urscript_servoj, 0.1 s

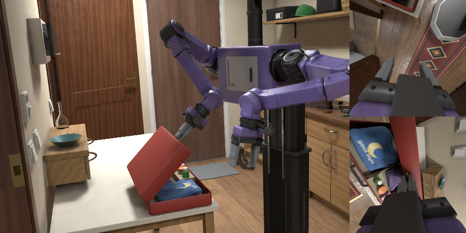R joints 126 0 45 134 -97 -87 90, 399 -77 237, 70 -18 -69, 66 -18 73, 8. L joints 53 87 105 142 -94 -82 -11, 353 265 202, 21 -5 -98, -97 8 -21, 70. Torso joints 807. Base. Camera 1125 1206 619, -47 -86 -20, -87 49 -7
servoj([2.1942, -0.0044, 0.7854, 2.3397, -1.6866, -1.5262, 1.5688]) # right
rq_move(234) # right
servoj([0.9243, 1.5171, 1.8364, 2.4866, -1.6391, -1.4390, -0.1988]) # left
rq_move(65) # left
set_torso([0.807])
set_base([0.000, 0.000, 0.0000])

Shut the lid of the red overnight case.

servoj([2.1394, -0.1929, 0.7558, 2.3138, -1.6459, -1.6580, 1.8032]) # right
rq_move(241) # right
servoj([0.9231, 1.5165, 1.8354, 2.4847, -1.6408, -1.4361, -0.2007]) # left
set_base([0.000, 0.000, -0.0002])
